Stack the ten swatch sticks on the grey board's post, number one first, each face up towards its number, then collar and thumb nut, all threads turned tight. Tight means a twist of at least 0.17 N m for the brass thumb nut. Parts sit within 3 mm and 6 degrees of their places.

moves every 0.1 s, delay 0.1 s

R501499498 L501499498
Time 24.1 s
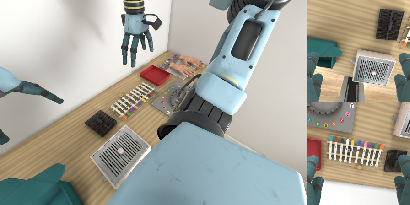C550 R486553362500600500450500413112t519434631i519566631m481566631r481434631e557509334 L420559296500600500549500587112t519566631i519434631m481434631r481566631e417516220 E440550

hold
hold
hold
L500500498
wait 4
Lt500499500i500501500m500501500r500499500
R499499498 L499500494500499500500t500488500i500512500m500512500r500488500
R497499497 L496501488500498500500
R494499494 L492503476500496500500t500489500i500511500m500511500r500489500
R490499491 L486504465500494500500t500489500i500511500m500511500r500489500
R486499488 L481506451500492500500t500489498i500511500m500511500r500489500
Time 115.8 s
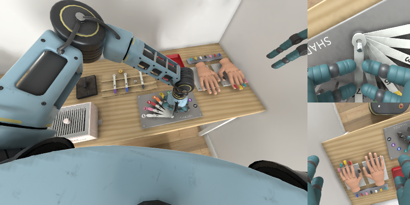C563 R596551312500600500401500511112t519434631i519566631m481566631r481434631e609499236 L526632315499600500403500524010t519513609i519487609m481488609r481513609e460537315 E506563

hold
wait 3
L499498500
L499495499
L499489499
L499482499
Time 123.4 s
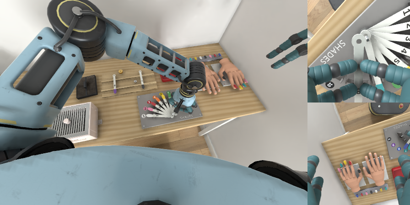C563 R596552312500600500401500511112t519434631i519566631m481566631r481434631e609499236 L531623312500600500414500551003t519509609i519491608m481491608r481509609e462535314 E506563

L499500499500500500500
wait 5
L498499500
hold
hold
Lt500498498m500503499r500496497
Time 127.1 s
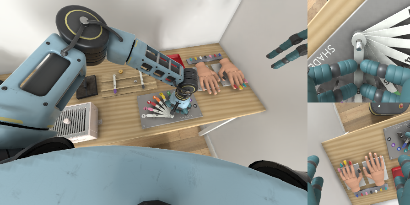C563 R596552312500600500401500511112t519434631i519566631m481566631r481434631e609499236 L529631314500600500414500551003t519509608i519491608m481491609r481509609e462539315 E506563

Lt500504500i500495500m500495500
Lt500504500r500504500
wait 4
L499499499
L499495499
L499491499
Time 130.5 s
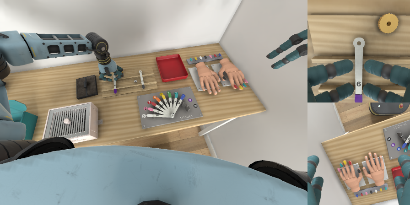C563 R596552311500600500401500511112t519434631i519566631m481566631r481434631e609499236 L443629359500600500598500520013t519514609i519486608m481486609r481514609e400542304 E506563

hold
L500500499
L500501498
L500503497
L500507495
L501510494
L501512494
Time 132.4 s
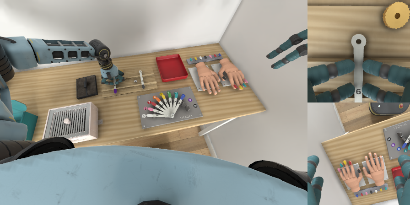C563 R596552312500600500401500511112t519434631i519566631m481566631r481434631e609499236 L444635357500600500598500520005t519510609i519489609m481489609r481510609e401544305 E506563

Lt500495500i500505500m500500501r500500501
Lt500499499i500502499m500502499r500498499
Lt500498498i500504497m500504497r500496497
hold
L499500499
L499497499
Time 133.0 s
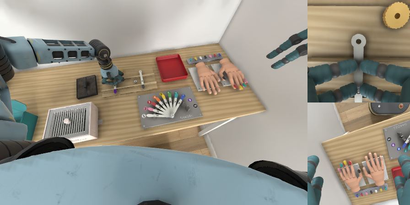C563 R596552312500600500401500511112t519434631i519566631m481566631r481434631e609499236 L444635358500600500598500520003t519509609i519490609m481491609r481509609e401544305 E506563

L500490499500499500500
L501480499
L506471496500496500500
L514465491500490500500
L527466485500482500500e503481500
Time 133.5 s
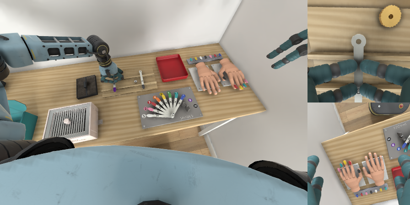C563 R596552311500600500401500511112t519434631i519566631m481566631r481434631e610499236 L445627357500600500597500524003t519509609i519490609m481491609r481509609e400541303 E506563

L541470477500472500500
L555478470500464500500
L565486464499456500500
L572493461499452500500
L575497459500449500500
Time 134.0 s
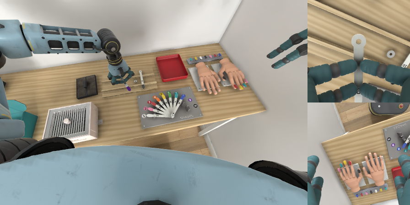C563 R596551312500600500401500511112t519434631i519566631m481566631r481434631e609499236 L463619347500600500580500560003t519509609i519490609m481491609r481509609e404536305 E506563

L577499459500448500500e550492523
L577500458500448499500e557494522
L577500458500448499500e560495519
L577500457500448499500r500497498e563496515
L577500457500447499500
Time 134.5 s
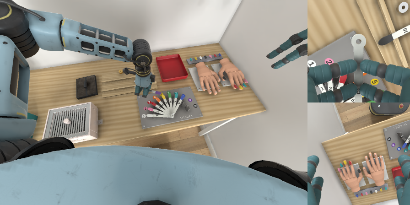C563 R596552312500600500401500511112t519434631i519566631m481566631r481434631e609499236 L493619332499600501523500597002t519509609i519490609m481491609r481509609e423533314 E506563

L577499457500447499500
L574500459500449499500
L570502461500452499500
L561506466500458498500
L549509472500466498500
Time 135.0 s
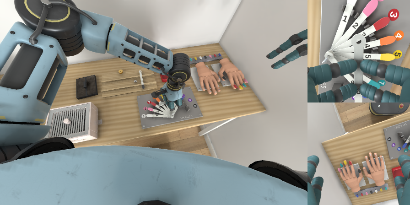C563 R596552312500600500401500511112t519434631i519566631m481566631r481434631e609499236 L521619316498600500456499590002t519509609i519490609m481491609r481509609e450533316 E506563

L535510480500475498500
L521509488500485499500
L510507494500492499500
hold
hold
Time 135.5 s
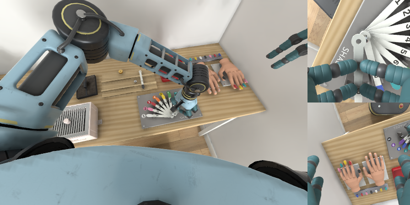C563 R596552312500600500401500511112t519434631i519566631m481566631r481434631e609499236 L533623310499600500433500574002t519509609i519490609m481491609r481509609e464536314 E506563

hold
hold
L498499501
L497499502
L495499504
L494500505
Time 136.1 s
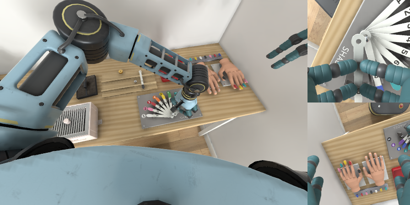C563 R596552312500600500401500511112t519434631i519566631m481566631r481434631e609499236 L533623310500600500433500574002t519509609i519490609m481491609r481509609e463536314 E506563

L494501505
L495501504
L497502502
L498503500
L498504499
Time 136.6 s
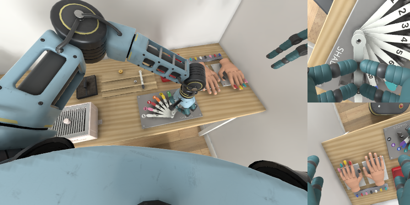C563 R596552312500600500401500511112t519434631i519566631m481566631r481434631e609499236 L532624312500600500433500574002t519509609i519490609m481491609r481509609e462537314 E506563

L499505499r500497499
L499506499
L499508499
L499511499
L499513499
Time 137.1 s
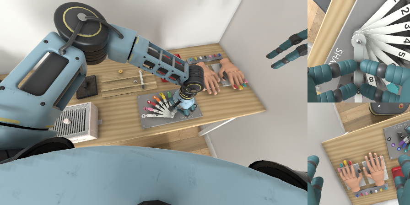C563 R596552312500600500401500511112t519434631i519566631m481566631r481434631e609499236 L532626312500600500433500574002t519509609i519490609m481491609r481509609e462538314 E506563

L499512499
L499509499
hold
hold
L499501499
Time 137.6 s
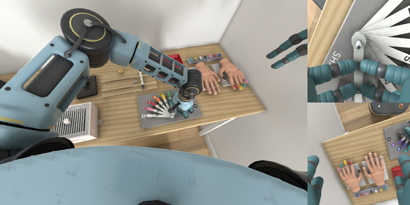C563 R596552312500600500401500511112t519434631i519566631m481566631r481434631e609499236 L531630312500600500433500574002t519509609i519490609m481491609r481509609e463540314 E506563

hold
hold
hold
Li500503498m500503498r500498499
Lt500499499i500501499m500501499r500499499
Lt500501500i500499500m500499500r500501500
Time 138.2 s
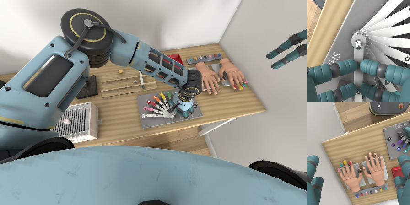C563 R596552312500600500401500511112t519434631i519566631m481566631r481434631e609499236 L532630312500600500433500574003t519509609i519490609m481491609r481509609e463540314 E506563

Lt500504500i500496500m500496500r500504500
Lt500505500i500495500m500495500r500505500
Li500496500m500496500
hold
hold
hold
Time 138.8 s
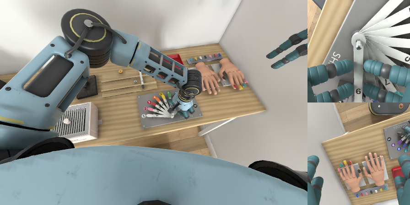C563 R596552312500600500401500511112t519434631i519566631m481566631r481434631e609499236 L532631312500600500433500574012t519514609i519486609m481486609r481514609e463540314 E506563

hold
L499498499
L499496499
L499492499
L499486500
L498479501500501500500
L493474505500506500500
L487473512500514500500
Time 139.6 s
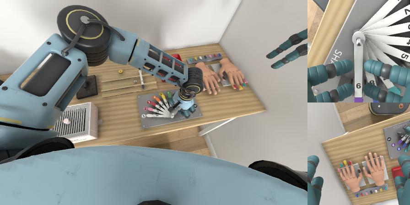C563 R596552312500600500401500511112t519434631i519566631m481566631r481434631e609499236 L531627312500600500433500574012t519514609i519486609m481486609r481514609e463538314 E506563

L477478523500526500500
L467485535500539500500
L455492547500552500500
L447496557500562500500
L441499562500569500500
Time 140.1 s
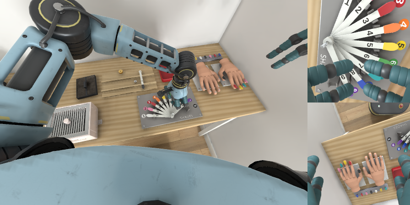C563 R596552312500600500401500511112t519434631i519566631m481566631r481434631e609499236 L523619322500600500464500593012t519514609i519486609m481486609r481514609e452535317 E506563

L439500564500572500500
L438501565501573500500
L438503564501573500500
L440508562501571500500
L444514558501566500500e484515499
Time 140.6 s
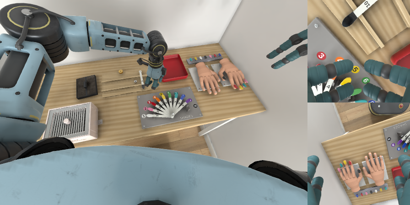C563 R596552311500600500401500511112t519434631i519566631m481566631r481434631e609499236 L498619349501600499563500578012t519514609i519486609m481486609r481514609e431541317 E506563

L453520548501556500500e491516499
L463524538501544500500
L476522524501529500500
L486517513501517500500
L494510505
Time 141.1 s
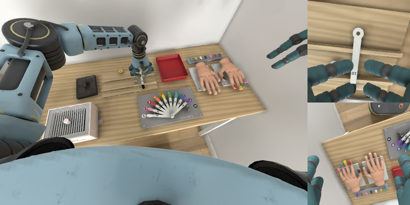C563 R596552311500600500401500511112t519434631i519566631m481566631r481434631e609499236 L482627366500600499597500524012t519514609i519486609m481486609r481514609e429547317 E506563

hold
hold
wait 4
L500499499
hold
hold
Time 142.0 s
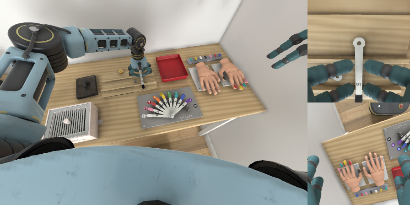C563 R596551311500600500401500511112t519434631i519566631m481566631r481434631e609499236 L482629367500600500598500520012t519514609i519486609m481486609r481514609e430547317 E506563

L500501498
L500503497
L501507495
L501510493
L501513493
L500514494
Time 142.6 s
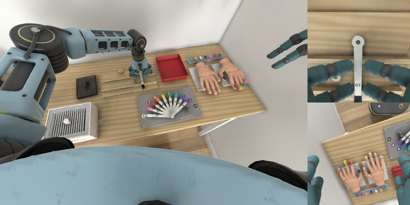C563 R596551311500600500401500511112t519434631i519566631m481566631r481434631e609499236 L482631366500600500598500520012t519514609i519486609m481486609r481514609e430548317 E506563

L500512496
L499508498
L499504499
hold
L499502499500499500500t500501501i500500501
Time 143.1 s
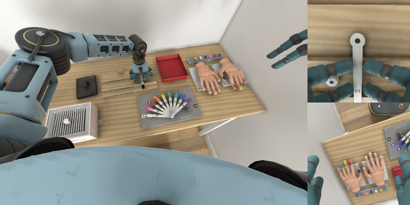C563 R596551311500600500401500511112t519434631i519566631m481566631r481434631e609499236 L483635365500600500598500520012t519514608i519486608m481486609r481514609e430550317 E506563

hold
hold
hold
Lt500496501i500504501m500505500r500495500
hold
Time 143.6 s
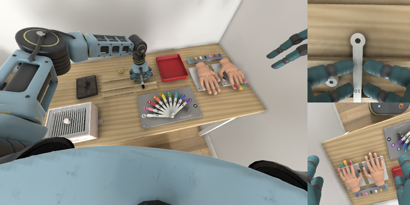C563 R596552312500600500401500511112t519434631i519566631m481566631r481434631e609499236 L483635365500600500598500521012t519514608i519486608m481486609r481514609e430550317 E506563

Lt500496501i500504501
Lt500496501i500504501m500505500r500495500
Li500500501m500499500r500501500
L498502499t500500499i500501499m500502499r500498498
L498502499t500499498i500503497m500503497r500497497
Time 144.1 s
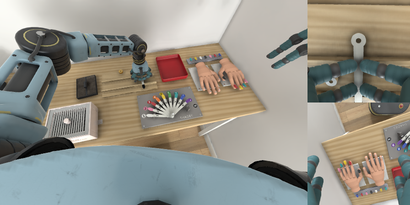C563 R596552312500600500401500511112t519434631i519566631m481566631r481434631e609499236 L483634365500600500598500520003t518509609i519490609m481490609r481509609e430550317 E506563

L498499499
L498493499t500498499i500504498m500504498r500496498
L499484498
L501474496500498500500
L508466489500492500500
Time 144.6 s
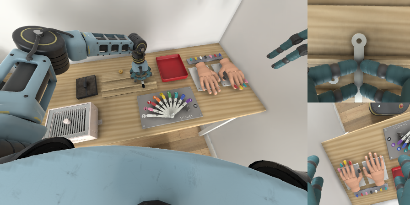C563 R596551311500600500401500511112t519434631i519566631m481566631r481434631e609499236 L483632365500600500598500521003t518509608i519491608m481491608r481509609e430549317 E506563

L516464480500483500500
L528467468500471500500
L539474456500461500500
L549483445500452500500
L554491438499446500500
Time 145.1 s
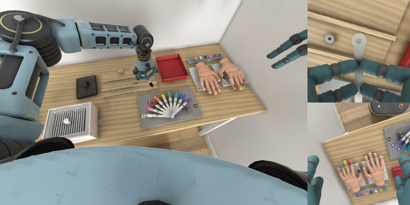C563 R596551311500600500401500511112t519434631i519566631m481566631r481434631e609499236 L494620352500600501583499556003t519509608i519491608m481491609r481509609e430540317 E506563

L558496434499443500500e538488503
L559499432499441500500
L559499432499441500500
L558500432499441500500
L555501435500443500500
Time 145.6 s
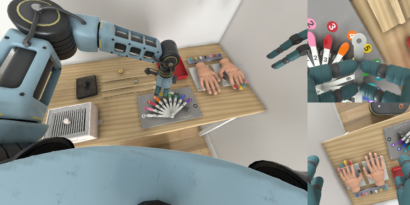C563 R596552311500600500401500511112t519434631i519566631m481566631r481434631e609499236 L515619329500600500527500596003t518509608i519491608m481491609r481509609e442536317 E506563

L552504439500446500500
L543507449500455499500
L534510459499464499500
L522510473499477499500
L512509485500486499500
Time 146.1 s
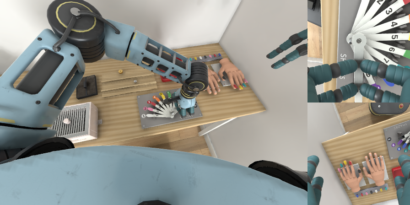C563 R596552312500600500401500511112t519434631i519566631m481566631r481434631e609499236 L532621309499600500465500594003t518509608i519491608m481491609r481509609e461536315 E506563

L505505493500494499500
hold
hold
L499500499
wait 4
L498500499
hold
hold
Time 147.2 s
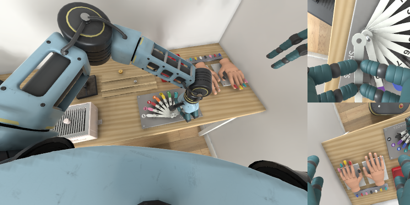C563 R596552312500600500401500511112t519434631i519566631m481566631r481434631e609499236 L535623306500600500457500590003t518509608i519491608m481491609r481509609e465537313 E506563

hold
L498499501
L497499503
L496499505
L496500507
L496501506
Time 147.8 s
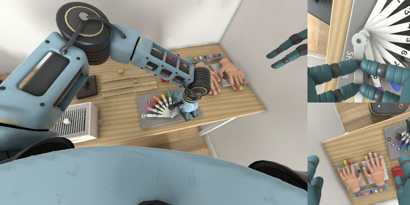C563 R596552312500600500401500511112t519434631i519566631m481566631r481434631e609499236 L534623308500600500457500590003t518509608i519491608m481491609r481509609e464537314 E506563

L497501505
L498502502
L498503501
L499504499
L499505499
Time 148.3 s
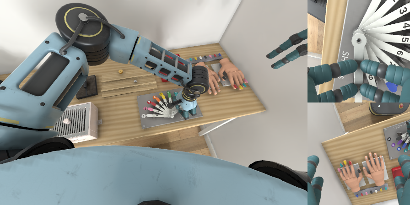C563 R596552312500600500401500511112t519434631i519566631m481566631r481434631e609499236 L533624309500600500457500590003t518509608i519491608m481491609r481509609e463538314 E506563

L499506499
L499507499
L499509499
L499511499
L499510499
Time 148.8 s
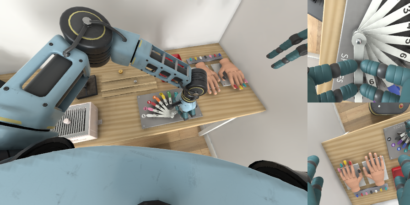C563 R596552312500600500401500511112t519434631i519566631m481566631r481434631e609499236 L534627309500600500457500590003t518509608i519491608m481491609r481509609e464540314 E506563

L499508499
hold
hold
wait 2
Lt500499500i500502500m500502499r500498499
Lt500501500i500501500m500501500r500501500
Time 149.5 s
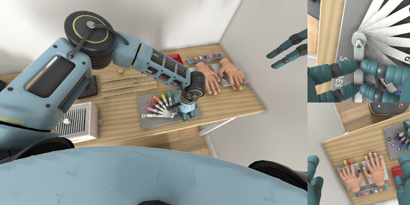C563 R596552312500600500401500511112t519434631i519566631m481566631r481434631e609499236 L534630309500600500457500590003t518509608i519491608m481491609r481509609e465541314 E506563

Lt500502500i500498500m500498500r500502500
Lt500505500i500495500m500495500r500505500
Lt500510500i500489500m500489500r500511500
Lt500510500i500489500m500489500
Lr500508500
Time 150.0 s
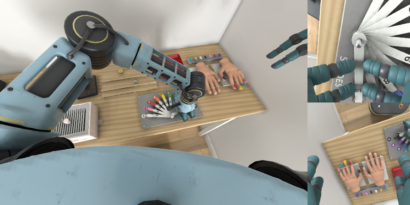C563 R596552312500600500401500511112t519434631i519566631m481566631r481434631e609499236 L534630309500600500457500590011t518514609i519487609m481487609r481513609e465541314 E506563

hold
Li500498500
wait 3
L499498499
L499496499
L498490499
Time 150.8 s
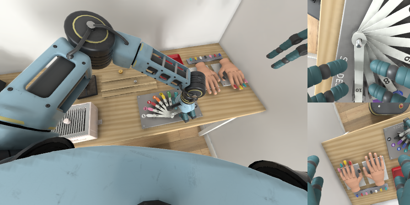C563 R596552312500600500401500511112t519434631i519566631m481566631r481434631e609499236 L534629309500600500457500590027t518521609i519479609m481479609r481521609e465541314 E506563

L498483500501500499500
L495477502501502497500
L490475505502507496500
L480477513502516494500
L467483522502528492500
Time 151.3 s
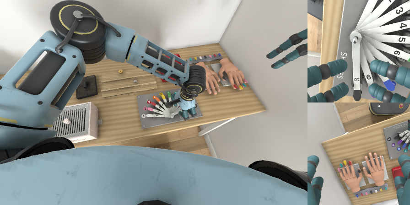C563 R596552312500600500401500511112t519434631i519566631m481566631r481434631e609499236 L532622310503600501461500592027t518521609i519479609m481479609r481521609e461537315 E506563

L454489533502539490500
L441495542501550489500
L433498548500557489500
L428500551498561489500
L427501553496563489500
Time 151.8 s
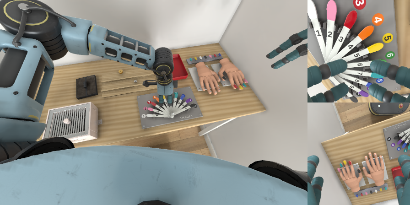C563 R596552312500600500401500511112t519434631i519566631m481566631r481434631e609499236 L513619324516599496518501598027t518521609i519479609m481479609r481521609e436536317 E506563

L427502553494563490500
L429506552493562491500
L433512549492560491500
L441519542491553493500
L452524534491544495500
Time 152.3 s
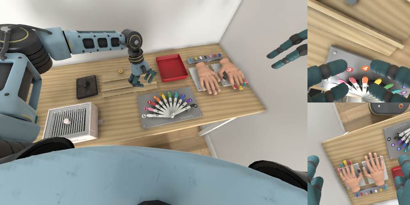C563 R596551312500600500401500511112t519434631i519566631m481566631r481434631e609499236 L484622347515594470588501547027t518521609i519479609m481479609r481521609e420549314 E506563

L467524524493531497500
L480519514495520498500
L490513506
hold
hold
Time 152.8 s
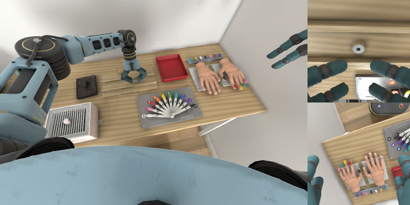C563 R596552311500600500401500511112t519434631i519566631m481566631r481434631e609499236 L475629353508591460598500520027t518521609i519479609m481479609r481521609e427555316 E506563

hold
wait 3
L500499499
L501499499
hold
hold
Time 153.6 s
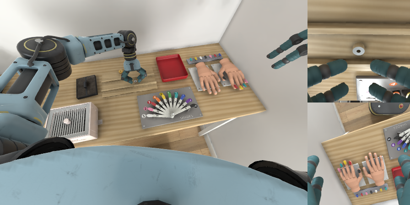C563 R596552311500600500401500511112t519434631i519566631m481566631r481434631e609499236 L475629353508591460598500520027t518521609i519479609m481479609r481521609e427555316 E506563

hold
L499500499
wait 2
L499501499
L499503499
L499507499
L499511499
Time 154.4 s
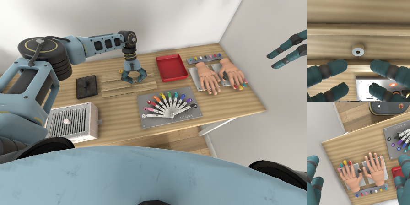C563 R596552311500600500401500511112t519434631i519566631m481566631r481434631e609499236 L475630353508591460598500520027t518521609i519479609m481479609r481521609e428555316 E506563

L499513499
L499514499
L499512499
L499509499
hold
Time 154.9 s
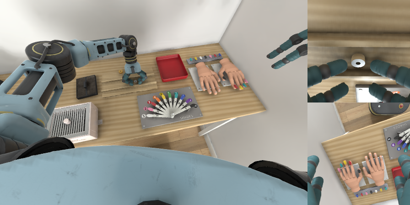C563 R596552311500600500401500511112t519434631i519566631m481566631r481434631e609499236 L475635353508591460598500520027t518521609i519479609m481479609r481521609e429558316 E506563

hold
Lt500501501i500500501
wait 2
Lt500496501i500504501m500505500r500495500
hold
Lt500495500i500504500
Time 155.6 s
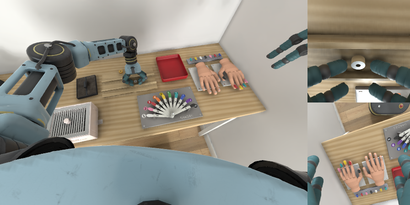C563 R596552312500600500401500511112t519434631i519566631m481566631r481434631e609499236 L475635354508592461598500520026t518521609i519479609m481479609r481521609e429558316 E506563

Lt500495500i500505500m500505500r500495500
Lt500495500m500505500r500495500
Li500504500r500495500
Lt500500501i500499501m500505500r500495500
Lm500505500r500495500
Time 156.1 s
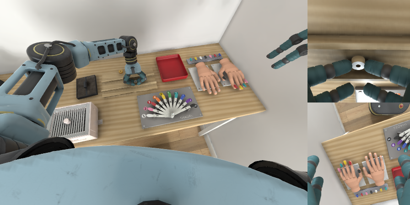C563 R596552312500600500401500511112t519434631i519566631m481566631r481434631e609499236 L475635353508592461598500520013t518514608i519485608m481486609r481513609e429558316 E506563

Lm500505500r500495500
Lm500505500r500495500
Lm500505500r500495500
Li500500501m500500499r500500499
Lt500498499i500503499m500501498r500498498
